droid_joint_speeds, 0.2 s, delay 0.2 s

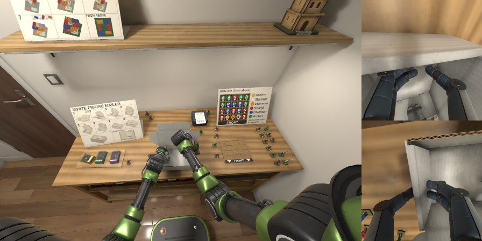R joints -23 13 80 -39 -109 -72, 510 -114 42, 1 -1 -100, 5 100 -1, 16, tips 0 -17 142, 12 16 143, -12 16 144. L joints -21 -6 94 -17 -27 -149, 534 46 26, 34 -22 -91, 93 -5 36, 14, tips 0 16 146, 12 -16 146, -12 -15 147. Torso joints 712. Base. Head -5 50. Camera 106 -8 895, 64 -6 -76, -10 -100 0

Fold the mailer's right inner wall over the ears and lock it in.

[0.29, -0.13, 0.23, 0.52, 0.19, -0.18, 1.00, 0.000, 0.007, -0.006, 0.000, -0.004, -0.005, 0.000, -0.005, -0.002, 0.00, 0.00, 0.00, 0.00, 0.00, 0.00, 0.75, 0.000, 0.000, 0.000, 0.000, 0.005, 0.000, 0.000, 0.000, 0.000, 0.000, 0.000, 0.000, 0.00, 0.00, 0.00]
